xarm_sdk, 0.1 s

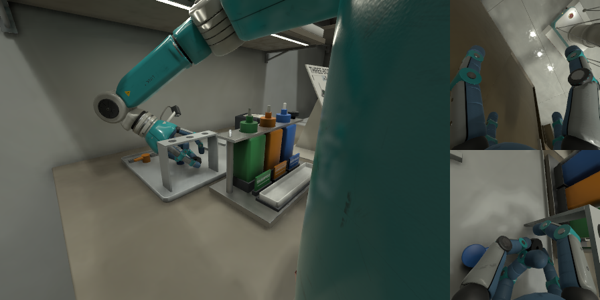R 414 -417 36, -63 -46 -63, -62 79 5, 20, tips 0 2 119, 24 0 123, 0 36 128, 17 0 79. L 359 397 278, 0 0 -100, 0 -100 0, 126, tips 0 73 123, 73 0 123, 0 -73 123, -73 0 123. Base. Head -60 20. Camera 123 -80 221, 47 -81 -35, -86 -51 0
right.set_servo_cartesian([413.8, -417.0, 35.8, 175.8, -50.9, -138.6])
right.set_gripper_position(134)
right.move_thumb(0.0, 2.3, 118.9)
right.move_index(23.6, 0.0, 122.8)
right.move_middle(0.0, 35.7, 128.2)
right.move_ring(17.1, 0.0, 79.3)
left.set_servo_cartesian([358.7, 397.1, 277.5, 180.0, 0.2, -0.1])
left.set_gripper_position(850)
left.move_thumb(0.0, 72.7, 123.1)
left.move_index(72.8, 0.0, 123.1)
left.move_middle(0.0, -72.8, 123.1)
left.move_ring(-72.8, 0.0, 123.1)
base.move(0.0, 0.0, 0.0)
head.move(-59.5, 20.5)

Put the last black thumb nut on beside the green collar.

right.set_servo_cartesian([431.1, -442.9, 46.4, 171.1, -50.3, -135.0])
right.set_gripper_position(37)
right.move_thumb(0.0, 9.4, 113.9)
right.move_index(23.7, 0.0, 122.8)
right.move_middle(0.0, 21.3, 125.4)
right.move_ring(17.5, 0.0, 79.8)
left.set_servo_cartesian([358.9, 397.1, 277.7, 180.0, 0.2, -0.1])
base.move(-0.1, 0.0, 0.0)
